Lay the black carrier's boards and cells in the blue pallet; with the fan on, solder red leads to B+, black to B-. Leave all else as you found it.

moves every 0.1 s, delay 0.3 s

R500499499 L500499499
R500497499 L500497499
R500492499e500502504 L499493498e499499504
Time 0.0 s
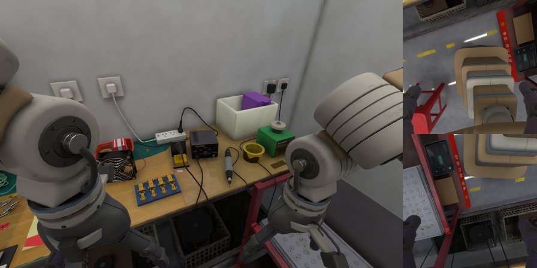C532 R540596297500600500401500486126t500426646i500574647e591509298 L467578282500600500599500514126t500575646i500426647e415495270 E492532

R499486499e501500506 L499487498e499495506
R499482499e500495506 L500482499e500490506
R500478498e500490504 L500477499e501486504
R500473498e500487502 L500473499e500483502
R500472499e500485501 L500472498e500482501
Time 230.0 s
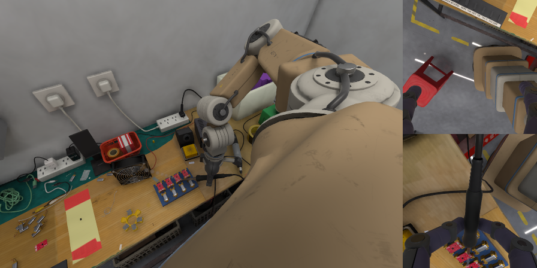C550 R508652327494600501488500401012t500487645i500516645e542551361 L406587210500600500557500582126t500575646i500426647e397502159 E445550

hold
hold
R501499498
R500499498
hold
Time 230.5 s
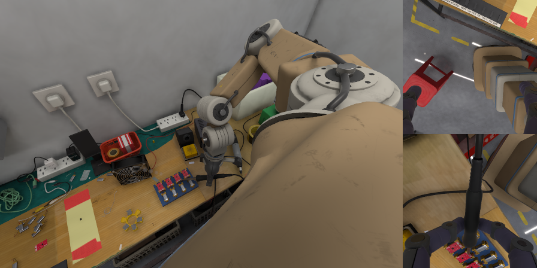C550 R508652327494600501488500401012t500487645i500516645e542551361 L406587210500600500557500582126t500575646i500426647e397502159 E445550

hold
hold
R500490493500507500500
R500481489500515501500
R502480494501522501500
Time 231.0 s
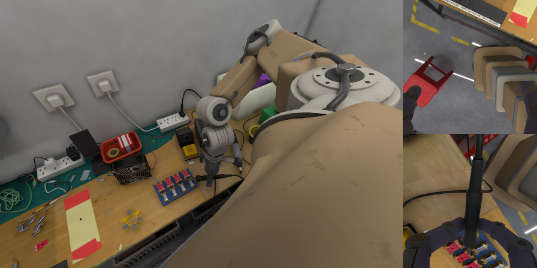C550 R508652327494600501488500401012t500487645i500516645e542551361 L406587210500600500557500582126t500575646i500426647e397502159 E445550

R503483502501528501500
R500490509501531501500
R495497514501532502500
R490502518501532502500e495495501
R487505522501530501500e492496501
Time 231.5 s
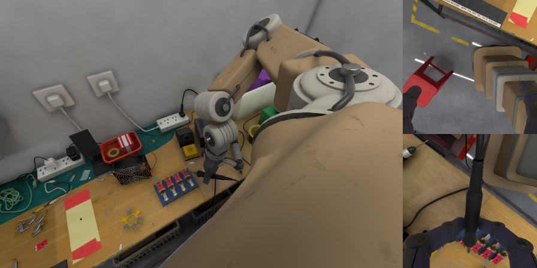C550 R508644327493600505448500415012t500487645i500516645e540548362 L406587210500600500557500582126t500575646i500426647e397502160 E445550

R490505527501521501500
R497505529501512500500
R501509521501506500500
R502512508
R503509498
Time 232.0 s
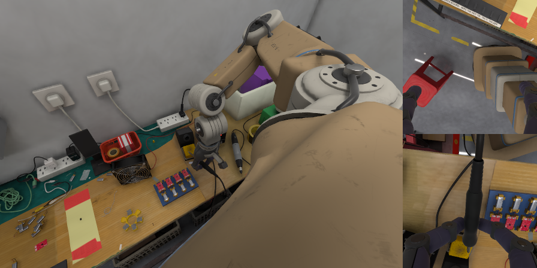C550 R504646338494599509417500445012t500487645i500516645e540546362 L406587210500600500557500582126t500575646i500426647e397501159 E445550

R504504492
R506501489
R506499489
R505498493
hold
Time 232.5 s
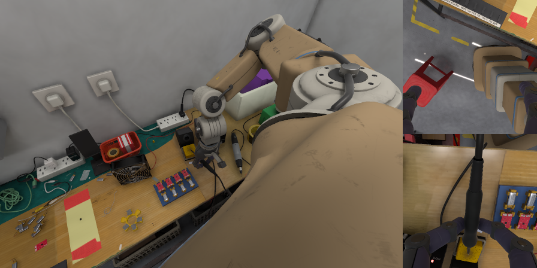C550 R505651340495599510415501447012t500487645i500516645e542548361 L406587210500600500557500582126t500575646i500426647e397501159 E445550

R501499499
hold
hold
hold
hold
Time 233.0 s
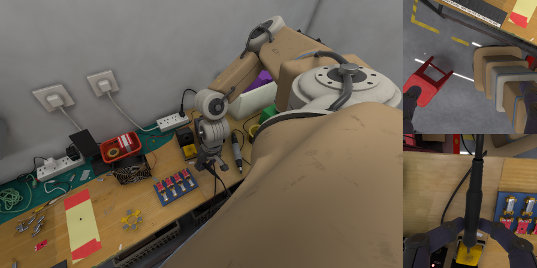C550 R506651338494599510415501447012t500487645i500516645e542549361 L406587210500600500557500582126t500575646i500426647e397501159 E445550

R501497498
R501489493
R501481487
R496480477499499500500
R488484469499498500500
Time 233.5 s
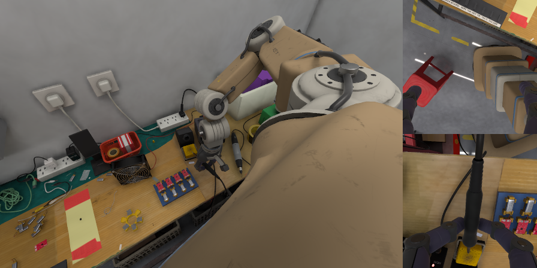C550 R506650338495599510415501447012t500487645i500516645e542549361 L406587210500600500557500582126t500575646i500426647e397501159 E445550

R481489462500495499500e438500494
R476493458499493499500e430502485
R472496460499492499500e434503479
R468497463499491499500
R463498469498491498500
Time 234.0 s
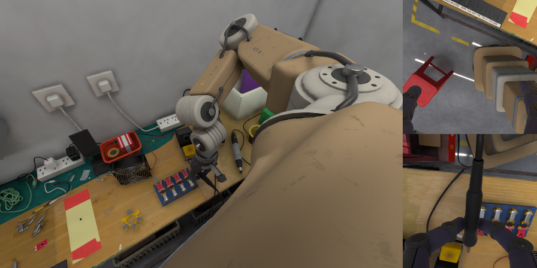C550 R500643323494599509418500443012t500487645i500516645e526548360 L406587211500600500557500582126t500575646i500426647e397502159 E445550

R459499473498491499500
R458500475498490499500
R457501475498490499500
R457502477498491499500
R458504478499491499500e474499473
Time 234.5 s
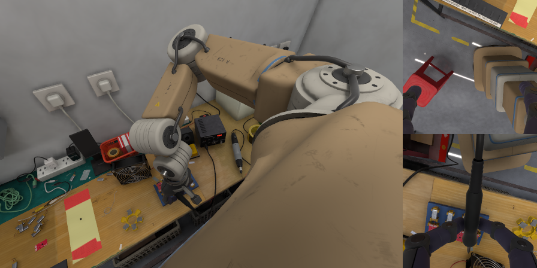C550 R480642305495600506429501430012t500487645i500516645e497549348 L406587210500600500557500582126t500575646i500426647e398501160 E445550

R460507481499491500500
R464509484499493500500
R465512484499496500500
R466513484500498501500
R471512486
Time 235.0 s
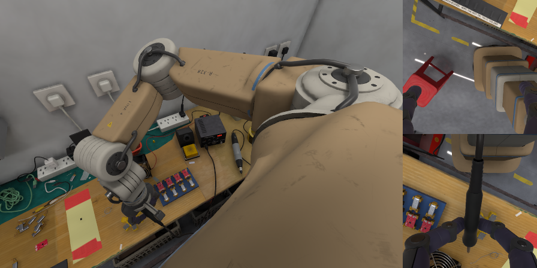C550 R457646294498600503442501419012t500487645i500516645e483550333 L406587210500600500557500582126t500575646i500426647e398501160 E445550

R479509490
R489505495
R498501499
hold
hold
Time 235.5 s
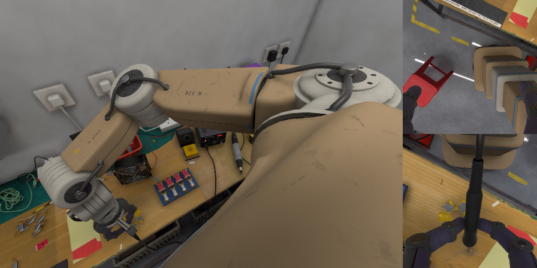C550 R442652286498600502444501417012t500487645i500516645e475554319 L406587211500600500557500582126t500575646i500426647e398501160 E445550

hold
hold
R502498501
R502498502
hold
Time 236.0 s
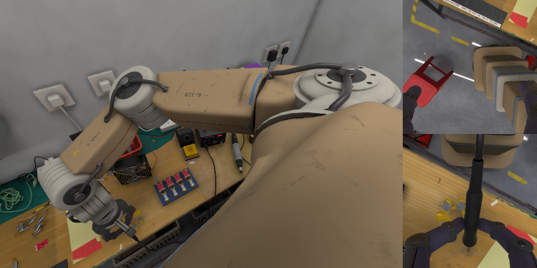C550 R442653286497600502444500417012t500487645i500516645e475555318 L406587211500600500557500582126t500575646i500426647e398501160 E445550

hold
hold
hold
R496502503
R492505507
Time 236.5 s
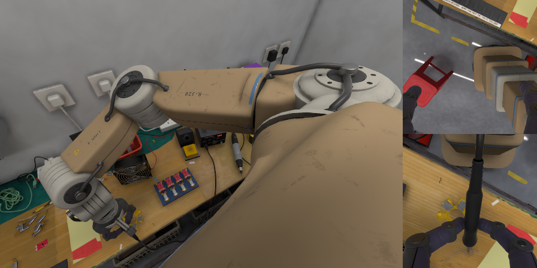C550 R442652287497600502444500417012t500487645i500516645e475555318 L406587211500600500557500582126t500575646i500426647e398501160 E445550

R494507505
R498506502
R500503501
R500500502
R500499502
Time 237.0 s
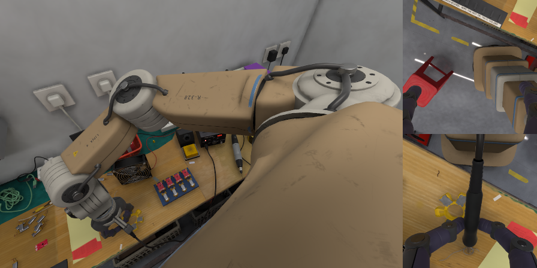C550 R439655289498600502444500417012t500487645i500516645e475556317 L406587211500600500557500582126t500575646i500426647e398501160 E445550

R500499501
hold
hold
R501498500
hold
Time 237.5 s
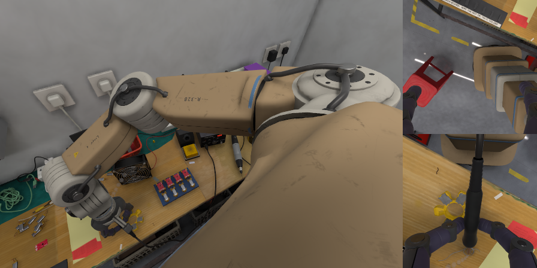C550 R438656289497600502444500417012t500487645i500516645e475557316 L406587211500600500557500582126t500575646i500426647e398501160 E445550

R500498501
hold
hold
R501499501
hold
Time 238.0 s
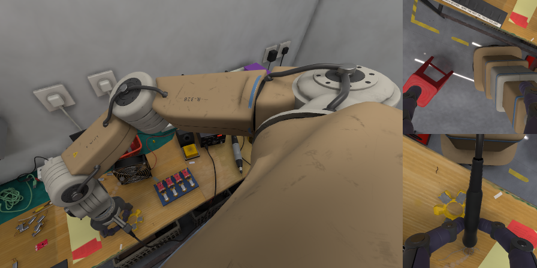C550 R438656289497600502444500417012t500487645i500516645e475557316 L406587211500600500557500582126t500575646i500426647e398501160 E445550

hold
hold
hold
R501498501
R500498501
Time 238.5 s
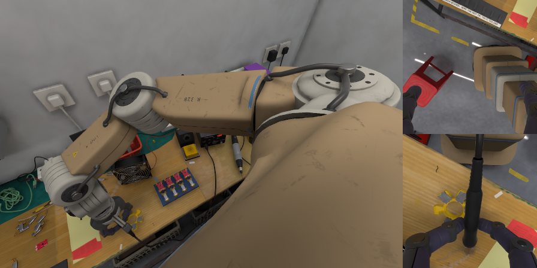C550 R438656290497600502444500417012t500487645i500516645e475557316 L406587211500600500557500582126t500575646i500426647e398501160 E445550

hold
R501499500
hold
R501497501
R503488501
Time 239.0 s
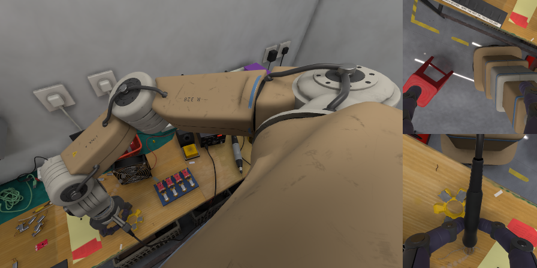C550 R437656290497600502444500417012t500487645i500516645e475556316 L406587211500600500557500582126t500575646i500426647e398501160 E445550

R507478501
R514475503500498500500
R521477508500496500500e507482522
R535484517500493500500
R549491525500491500500
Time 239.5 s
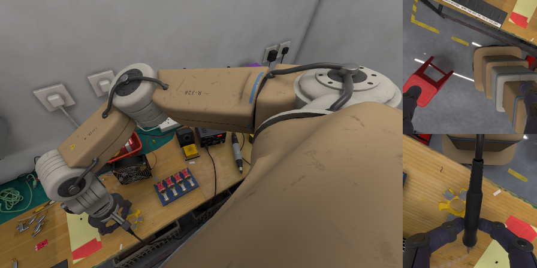C550 R439650290497600502444500417012t500487645i500516645e475554318 L406587211500600500557500582126t500575646i500426647e398501160 E445550

R557496529500490500500
R558498529500490500500
R559499529500489500500e539496537
R558499529500489500500e543495534
R557499530500490499500
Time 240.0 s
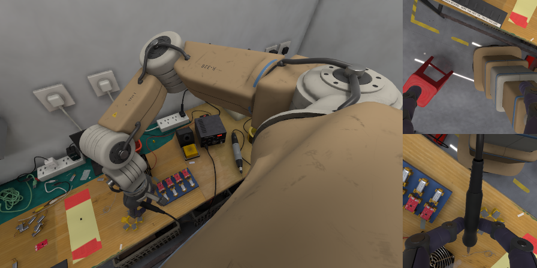C550 R461644301495600502457500410012t500487645i500516645e485548337 L406587211500600500557500582126t500575646i500426647e398501160 E445550

R557498531500490499500
R557499530500489500500
R555500529500490500500e579503520
R549503527500492500500
R540506524501494500500
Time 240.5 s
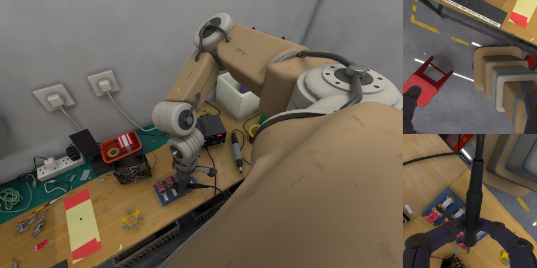C550 R491644317494600501476500403012t500487645i500516645e512546356 L406587210500600500557500582126t500575646i500426647e398502159 E445550

R531507519501496500500
R523506513
R513503507
R505500502
hold
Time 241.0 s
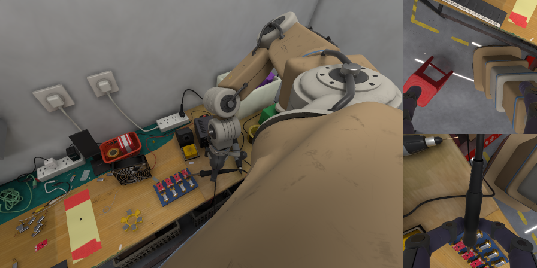C550 R513647330494600501487500401012t500487645i500516645e548547361 L406587210500600500557500582126t500575646i500426647e397502159 E445550

hold
hold
hold
R499499498
hold
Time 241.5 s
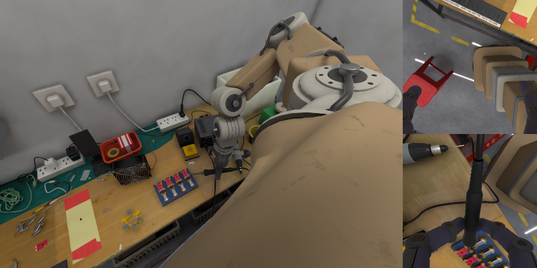C550 R515648331494600501488500401012t500487645i500516645e554547360 L406587211500600500557500582126t500575646i500426647e397502160 E445550

hold
hold
hold
R500503498
R500507498
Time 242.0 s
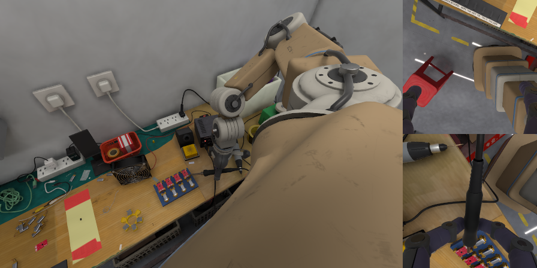C550 R515648331494600501488500401012t500487645i500516645e553547360 L406587211500600500557500582126t500575646i500426647e397502159 E445550

R500507499
R500504500
R500502499
hold
hold
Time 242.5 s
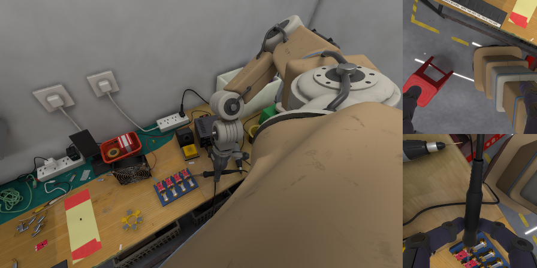C550 R514651331494600501488500401012t500487645i500516645e552549360 L406587210500600500557500582126t500575646i500426647e397502159 E445550

hold
hold
hold
hold
hold
